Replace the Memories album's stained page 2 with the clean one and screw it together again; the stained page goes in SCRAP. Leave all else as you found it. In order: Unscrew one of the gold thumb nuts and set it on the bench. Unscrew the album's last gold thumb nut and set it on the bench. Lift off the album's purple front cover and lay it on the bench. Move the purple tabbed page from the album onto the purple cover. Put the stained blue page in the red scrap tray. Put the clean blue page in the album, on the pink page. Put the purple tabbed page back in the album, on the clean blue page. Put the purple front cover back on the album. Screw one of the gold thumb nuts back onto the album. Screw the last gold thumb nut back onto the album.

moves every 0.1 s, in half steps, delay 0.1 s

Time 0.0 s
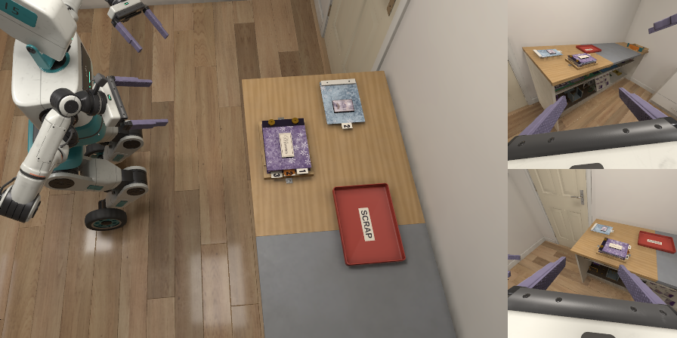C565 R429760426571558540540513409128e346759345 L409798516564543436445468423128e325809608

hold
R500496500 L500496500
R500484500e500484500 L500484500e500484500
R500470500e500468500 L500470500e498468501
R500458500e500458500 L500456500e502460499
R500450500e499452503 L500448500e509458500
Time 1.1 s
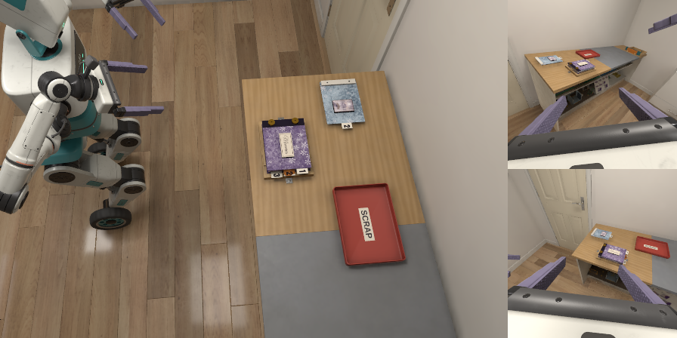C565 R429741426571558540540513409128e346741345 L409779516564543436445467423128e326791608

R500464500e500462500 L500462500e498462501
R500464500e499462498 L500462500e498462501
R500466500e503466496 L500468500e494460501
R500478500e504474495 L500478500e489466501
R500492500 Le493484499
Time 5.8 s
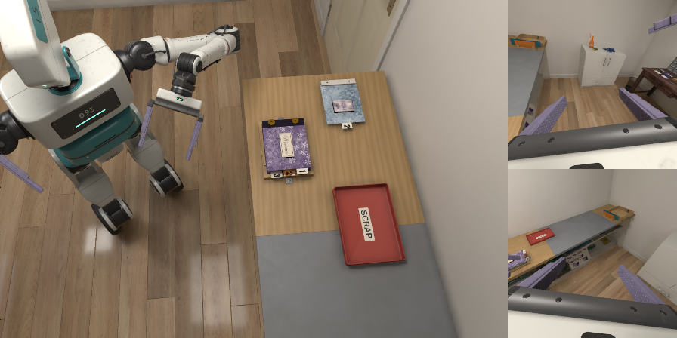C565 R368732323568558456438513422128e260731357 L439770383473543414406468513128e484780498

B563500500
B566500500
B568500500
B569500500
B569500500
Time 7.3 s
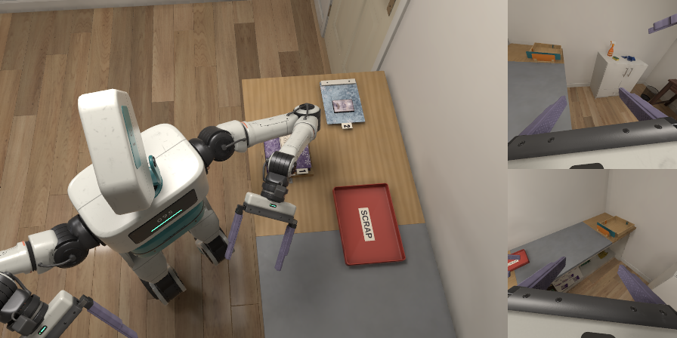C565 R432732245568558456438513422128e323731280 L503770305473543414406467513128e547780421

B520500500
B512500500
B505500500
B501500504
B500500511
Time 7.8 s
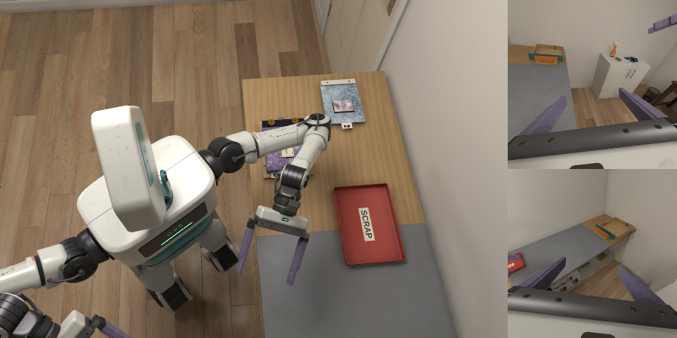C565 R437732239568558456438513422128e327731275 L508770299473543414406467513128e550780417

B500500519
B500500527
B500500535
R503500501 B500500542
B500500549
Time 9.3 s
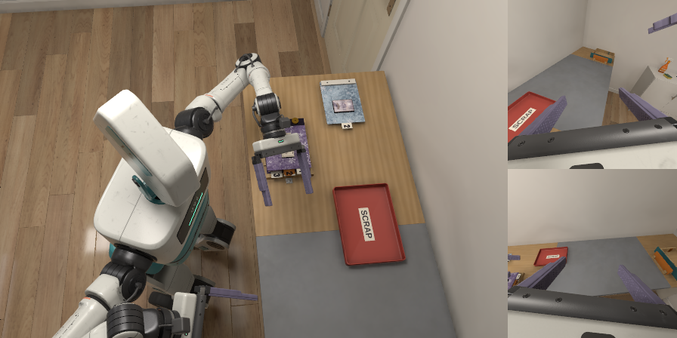C565 R505732269581558505496513401128e399730231 L527770359530543414417467455128e487780481

B500500580
B500500578
B500500575
B500500572
B500500568
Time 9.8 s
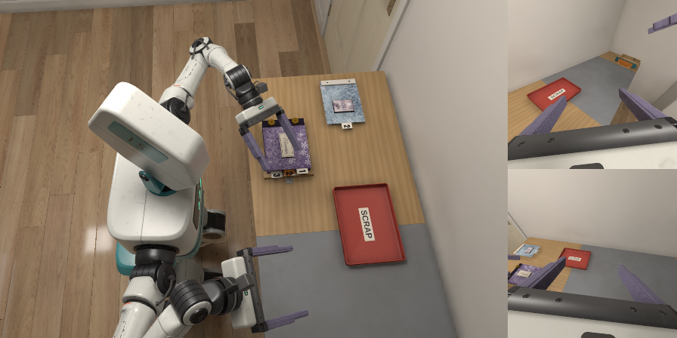C565 R528732297576558529526513404128e437730229 L521770389554543427434467432128e447780493

B500500564
B500500559
B500500552
R499500498 B500500546
B500500539
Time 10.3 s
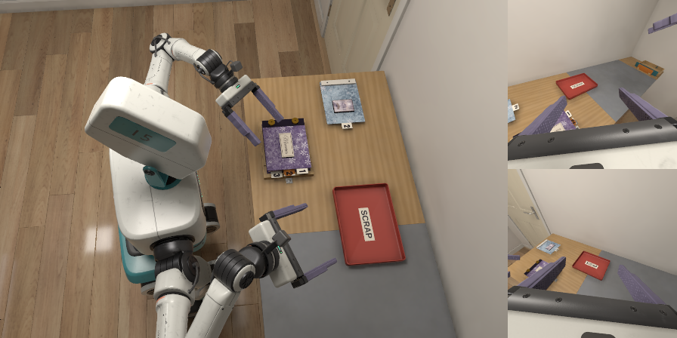C565 R539732322567558546547513413128e465730234 L512770410569543441451467419128e417780495

B500500532
B500500524
L501500497 B500500516
R499500498 B500500509
hold
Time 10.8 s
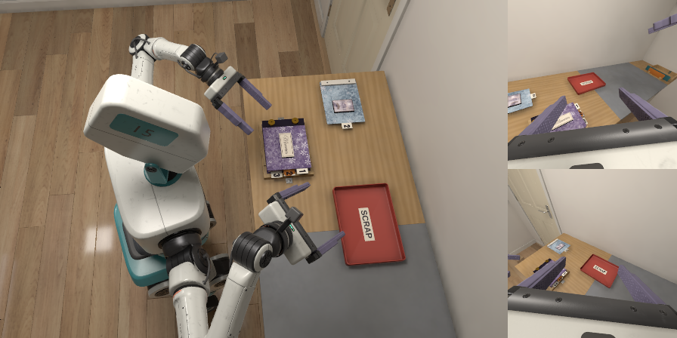C565 R542732333562558552556513418128e475731238 L506770418574543449460467415128e406780493

hold
hold
hold
L505522502507506505460
L511544503515510510460
L514560506522514516460
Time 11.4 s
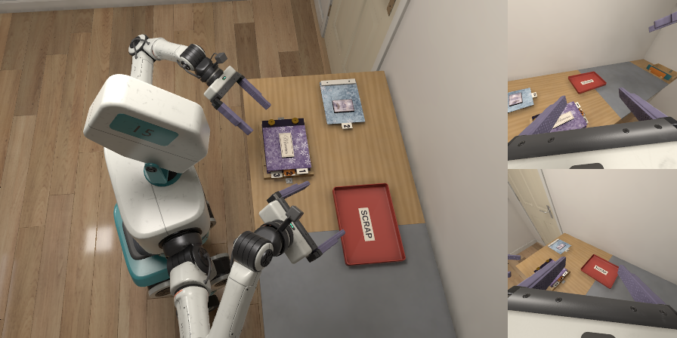C565 R542732333562558552556513418128e475731238 L507773418572547448458470414128e410782493

L515570508526516518500
L514574513528518519460
L512572518528518519460
L512566523527518517468
L511564526526518518500
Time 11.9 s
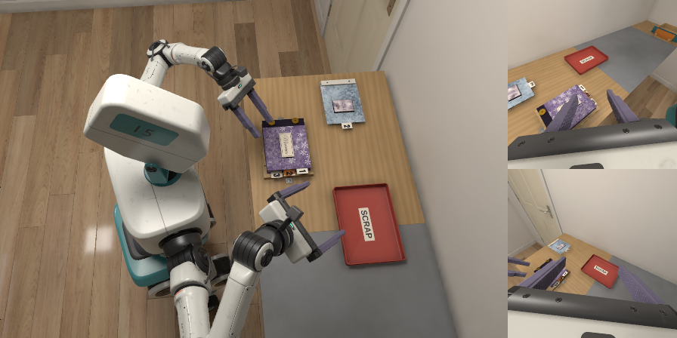C565 R542732333562558552556513418128e475731238 L511792422554570452448483416050e425786492

L510562531526516520500
L509558534528516519500
L509552538528518519500
L509550543527518517500
L508546545527518517500
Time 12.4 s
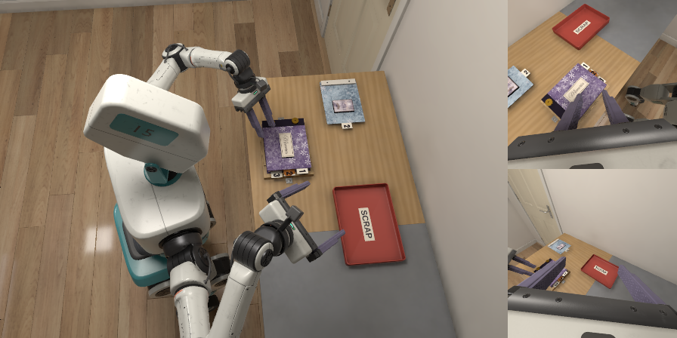C565 R542732333562558552556513418128e475731238 L513808431532588465436493424048e438786489

L510542549528518519500
L512538552528516519500
L511534555527516517500e533470494
L512528557527518517500e529452498
L514522556526518518500e531452495
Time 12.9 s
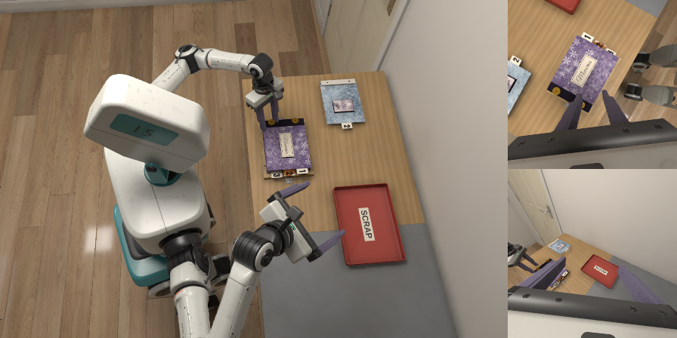C565 R542732333562558552556513418128e475731238 L516819446511598486424499435048e448779487

L512518548521514514500e527456495
L508512536516510509500e516470496
L505506518e510482497
L502502504e500494500
hold
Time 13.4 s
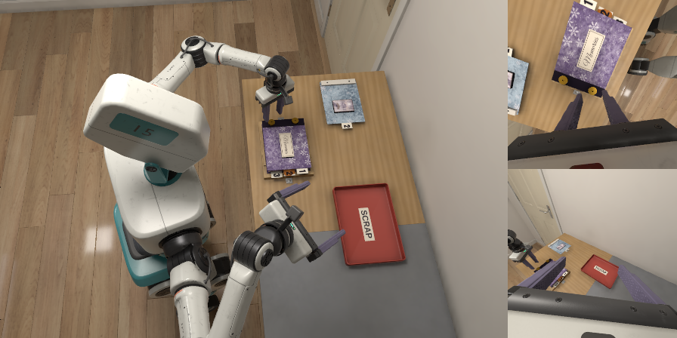C565 R542732333562558552556513418128e475731238 L519823455500600500418500443048e452772486

hold
L500520500500500500496
L500538500
L497546499
L497542499
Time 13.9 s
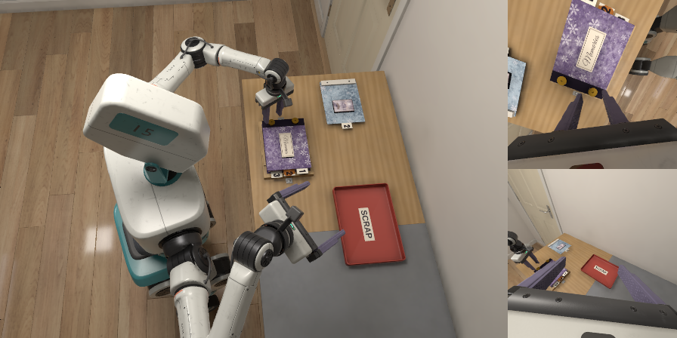C565 R542732333562558552556513418128e475731238 L518829455500600500418500443044e451775486

L499534498
L501526497
L500514500
hold
hold
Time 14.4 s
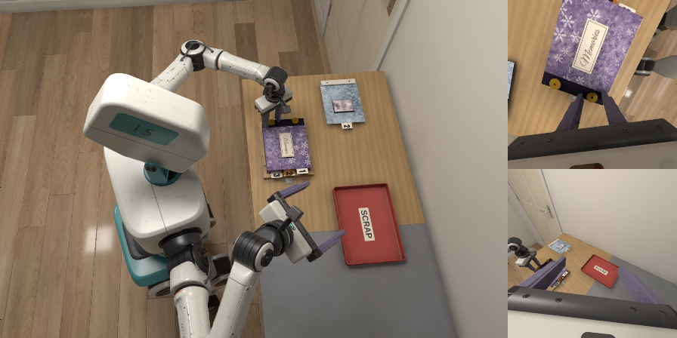C565 R542732333562558552556513418128e475730238 L518836455500600500418500443044e450778486

L500498500500500500460
L500500500500500500460
L500500500500500500460
hold
L500500500500500500466
hold
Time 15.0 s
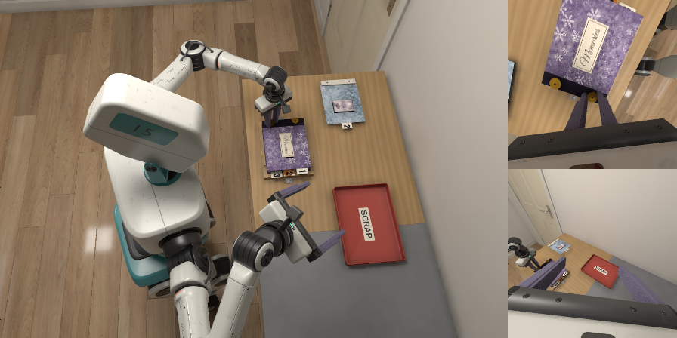C565 R542732333562558552556513418128e475730238 L518836455500600500418500443024e450778486

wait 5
L502500499500458500500
L502500499500416500500
L500500500500404500500
L500500500500404500500
L500500500500402500500
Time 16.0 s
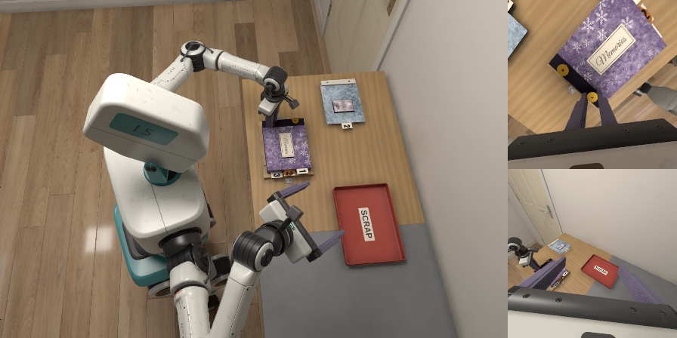C565 R542732333562558552556513418128e475730238 L518836455500600500463500407024e450779485

L500500500500402500500
L500500500500404500500
L500500500500404500500
L500500500500402500500
L500500500500402500500
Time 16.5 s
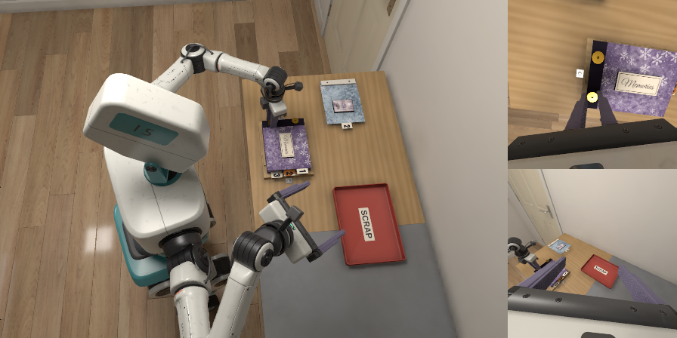C565 R542732333562558552556513418128e475730238 L518836455500600500553500415024e450781485

L500500500500404500500
L500500500500404500500
L500500500500402500500
L500500500500402500500
L500500500500404500500e502504499
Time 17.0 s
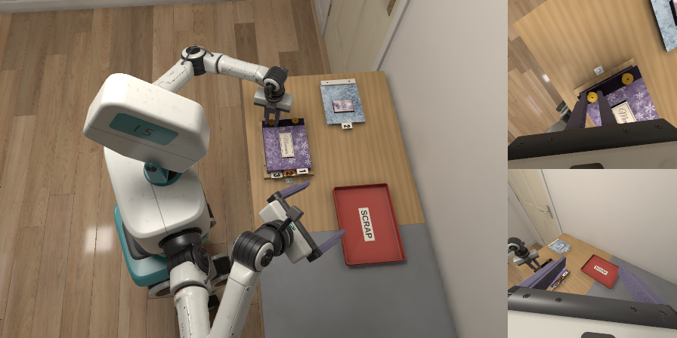C565 R542732333562558552556513418128e475730238 L518836455500600500600500492024e451784484

L500500500500404500500
L500500500500402500500
L500500500500408500511
L500500500500444500500
hold
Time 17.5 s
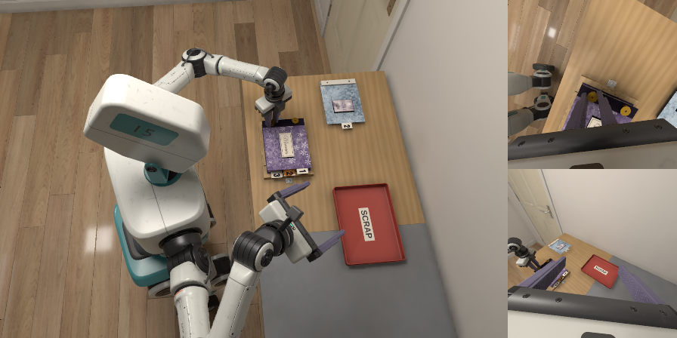C565 R542732333562558552556513418128e475731238 L518835455500600500570500571024e451785483

L500500500500498500500
L500500500500508500500
L500500500500546500500
L500500500500586500500
L500500500500604500500
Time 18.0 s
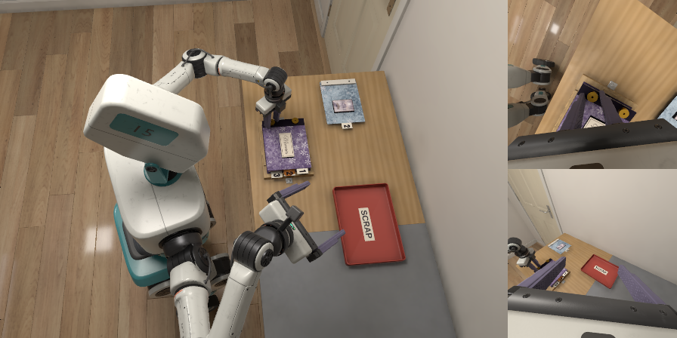C565 R542732333562558552556513418128e475731238 L518835455500600500584500555035e451784484

L500500500500606500500
L500498500500608500500
L500500500500608500500
L500500500500606500500
L500500500500606500500
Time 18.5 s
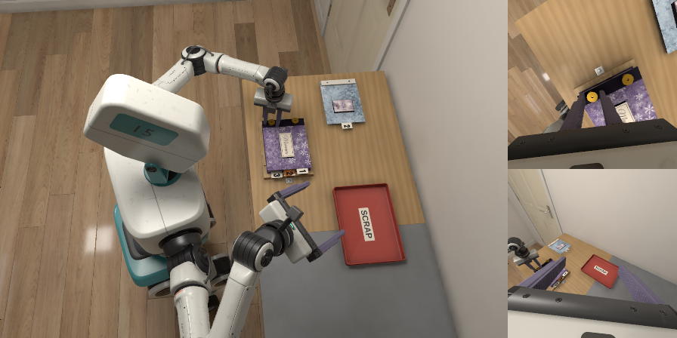C565 R542732333562558552556513418128e475731238 L518836455500600500590500457035e451782485

L500500500500608500500
L500500500500608500500
L500500500500606500500
L500500500500606500500
L501500502500608500500
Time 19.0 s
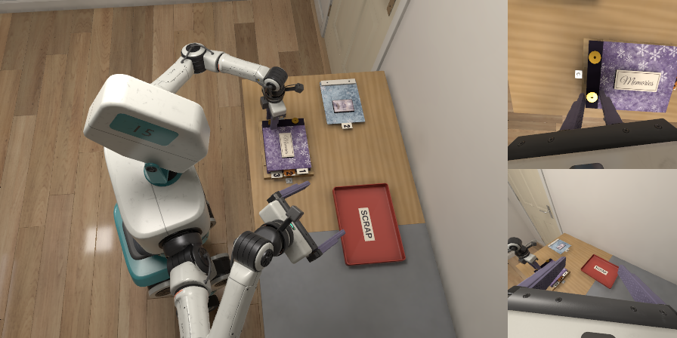C565 R542732333562558552556513418128e475731238 L518835455500600500510500401035e451780485

L500500500500608500500
L500500500500606500500
L500500500500606500500
L500500500500608500500
L500500500500608500500
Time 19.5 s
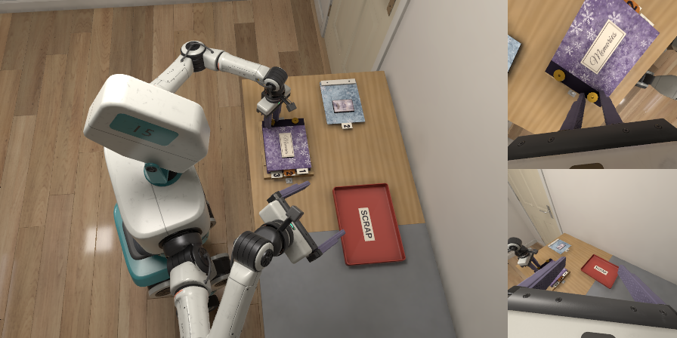C565 R542732333562558552556513418128e475731238 L518835455500600500420500440035e451778486

L500500500500608500500
L500500500500606500500
L500500500500606500500
L500500500500608500500
L500500500501608502500
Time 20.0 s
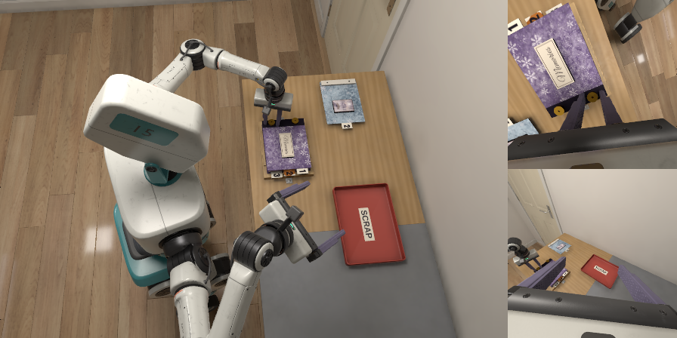C565 R542732333562558552556513418128e475731238 L518836455501600500407501538035e450777486

L500500500501606502500
L500500500500606500500
L500500500500608500500
L500500500500608500500
L500500500500600500500
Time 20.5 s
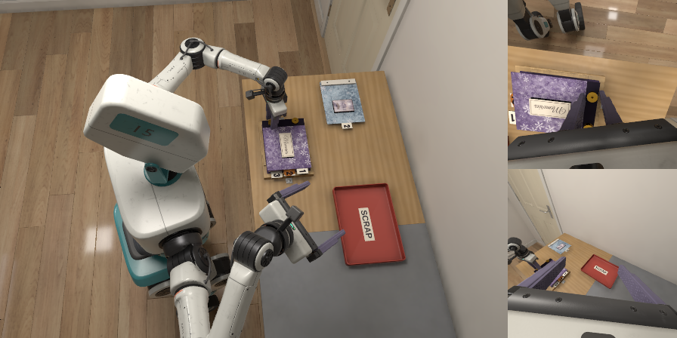C565 R542732333562558552556513418128e475731238 L518836455500600500485500599035e450775486

L500498500500562500500
hold
L500500500
L500502500500500500465
hold
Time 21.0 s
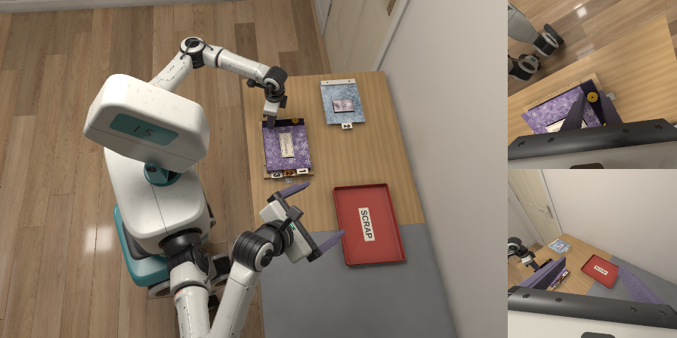C565 R542732333562558552556513418128e475731238 L518835455500600500522500597035e450775486

hold
hold
hold
hold
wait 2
L500500500500454500500
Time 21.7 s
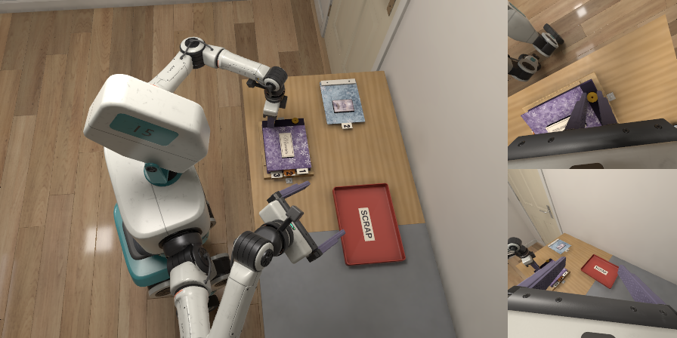C565 R542732333562558552556513418128e475731238 L518835455500600500523500597024e450775486

L500500500500408500500
L500500500500394500500
L500500500500394500500e498500501
L500500500500394500500
L500500500500392500500
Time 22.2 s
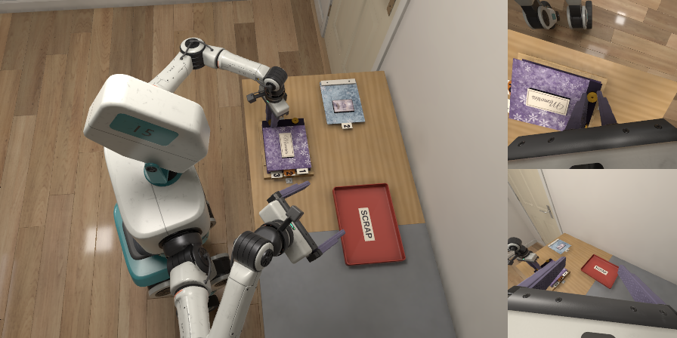C565 R542732333562558552556513418128e475731238 L518835455500600500433500575023e450776486

L500500500500392500500
L500500500500392500500
L500500500500392500500
L500500500500394500500
L500500500500394500500
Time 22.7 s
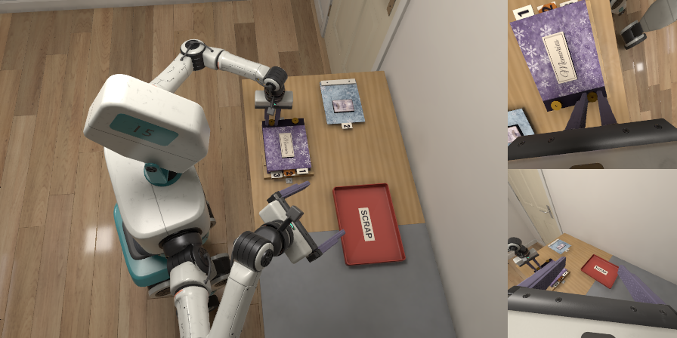C565 R542732333562558552556513418128e475731238 L518835455500600500402500481023e450777486

L500500500500392500500
L500500500500392500500
L500500500500394500500
L500500500500394500500
L500500500500392500500e500500500
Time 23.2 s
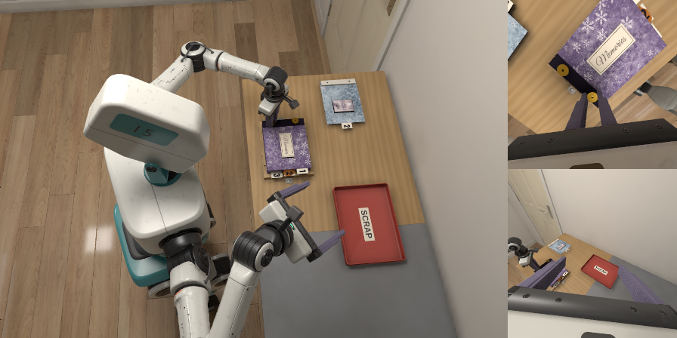C565 R542732333562558552556513418128e475731238 L518835455500600500465500406023e451779485

L500500500500392500500
L500500500500394500500
L500500500500394500500
L500500500500392500500
L500500500500392500500
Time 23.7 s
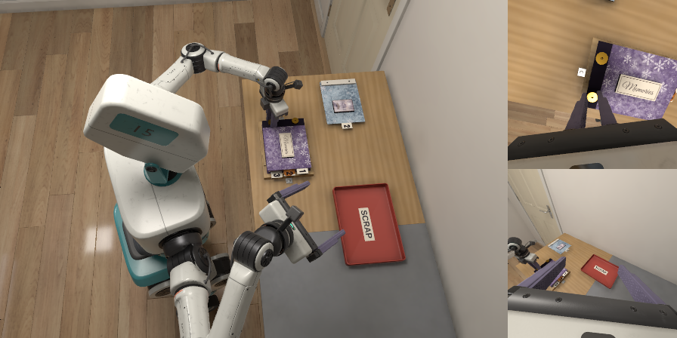C565 R542732333562558552556513418128e475731238 L518835455500600500562500422023e451781485

L500500500500394500500
L500500500500394500500
L500500500500392500500
L500500500500392500500
L500500500500392500500
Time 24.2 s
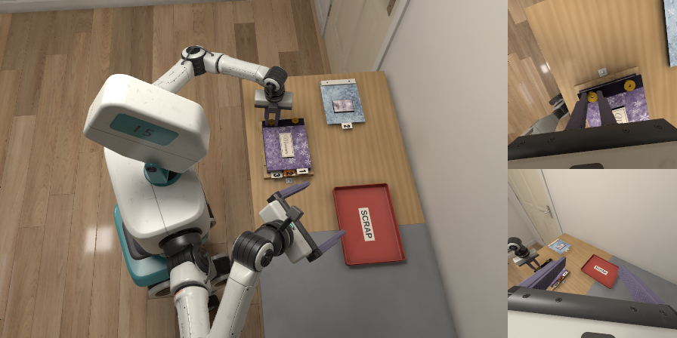C565 R542732333562558552556513418128e475731238 L518835455500600500599500513023e451783484

L500500500500392500500
L500500500500400500512
L500500500500440500500
L500500500500480500500
hold
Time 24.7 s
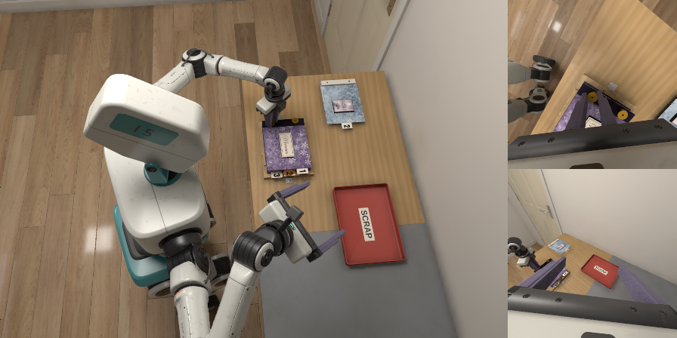C565 R542732333562558552556513418128e475731238 L518835455500600500568500573023e451785484

hold
hold
L500500500500508500500
L500500500500546500500
L500498500500586500500
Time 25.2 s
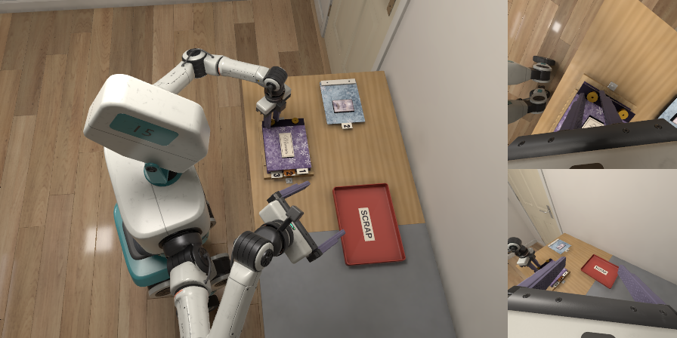C565 R542732333562558552556513418128e475731238 L518835455500600500579500562035e451785484

L500500500500604500500
L500500500500606500500
L500500500500606500500
L500500500500608500500
L500500500500608500500
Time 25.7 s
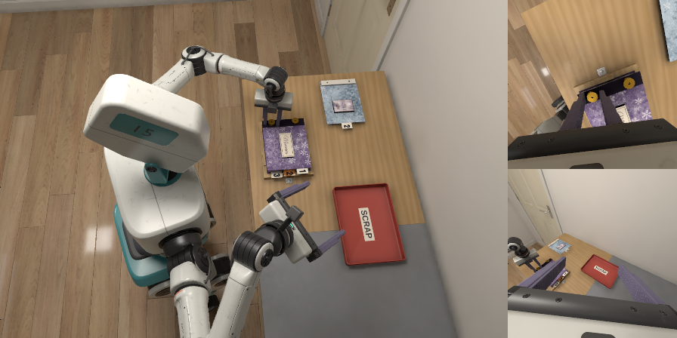C565 R542732333562558552556513418128e475731238 L518835455500600500594500466035e451782484

L500500500500608500500
L500500500500608500500
L500500500499606498500
L500500500499606498500
L500500500500606500500
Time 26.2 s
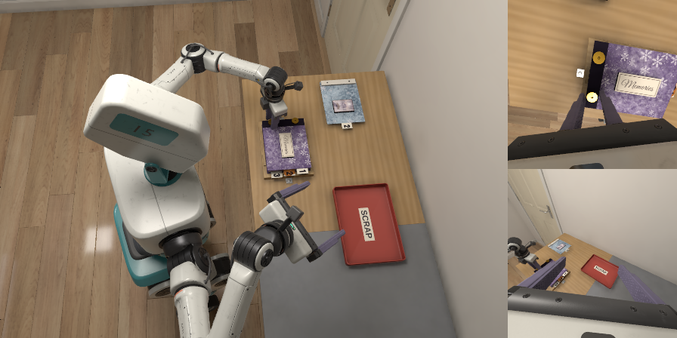C565 R542732333562558552556513418128e475731238 L518835455500600500519500402035e450780485

L500498500500608500500
L500500500500608500500
L500500500500606500500
L500500500500606500500
L500500500500608500500
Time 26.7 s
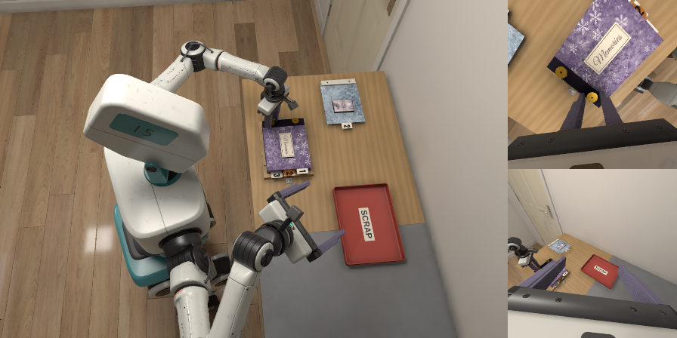C565 R542732333562558552556513418128e475731238 L518835455500600500426500433035e450778486

L500500500500608500500
L500500500500608500500
L500500500500606500500
L500500500500606500500
L500500500500608500500
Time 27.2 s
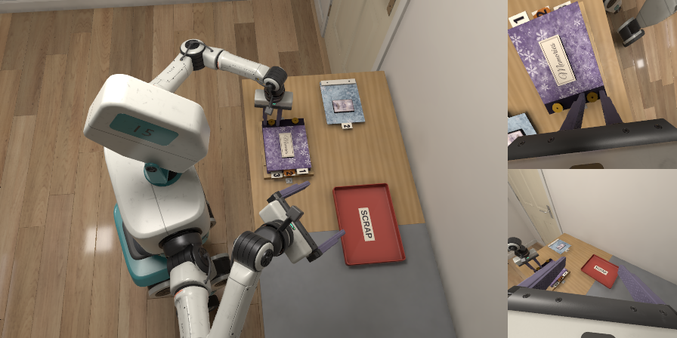C565 R542732333562558552556513418128e475731238 L518835455500600500404500529035e450777486

L500500500500608500500
L500500500500606500500
L500500500500606500500
L500500500500608500500
L500500500502608499500
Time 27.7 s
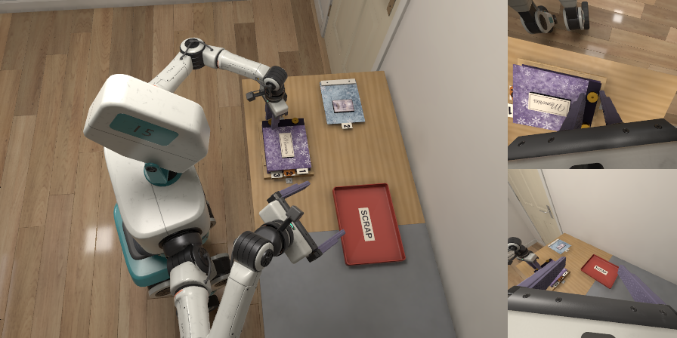C565 R542732333562558552556513418128e475731238 L518835455500600499476501597035e450776486

L500500500502600499500
L500500500500560500500
L501500502500520500500
hold
L500500500500500500465
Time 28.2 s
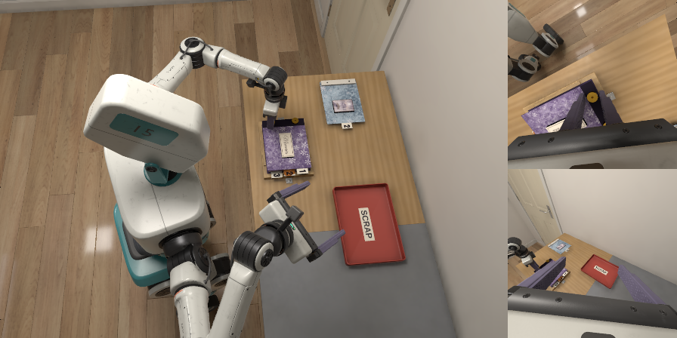C565 R542732333562558552556513418128e475731238 L518835455500600500523500597035e450775486

hold
hold
hold
hold
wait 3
L500500500500454500500
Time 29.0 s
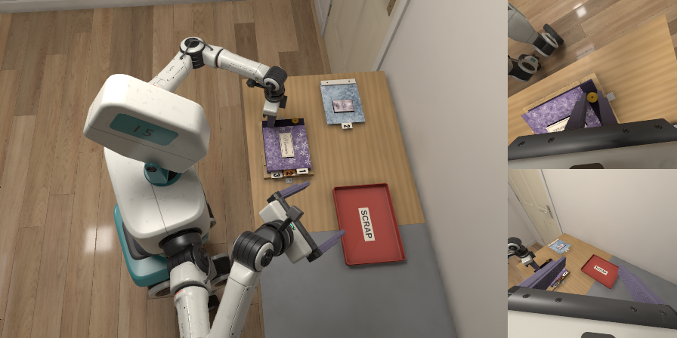C565 R542732333562558552556513418128e475731238 L518835455500600500523500597025e450775486

L500500500500408500500e502498499
L500500500500394500500
L500500500500394500500
L500500500500394500500
L500500500500392500500
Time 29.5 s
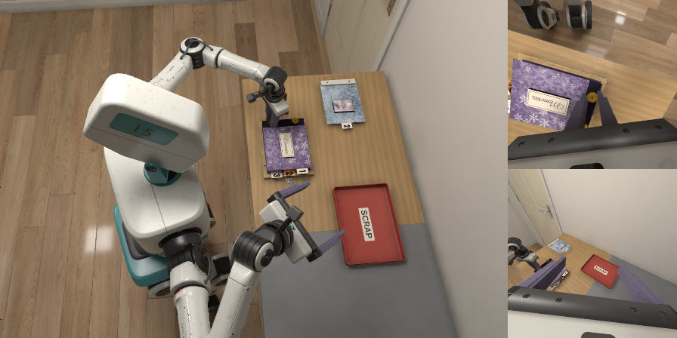C565 R542732333562558552556513418128e475731238 L518835455500600500434500575025e450776486

L500500500500392500500
L500500500500392500500
L500500500500392500500
L500500500500394500500
L500500500500394500500
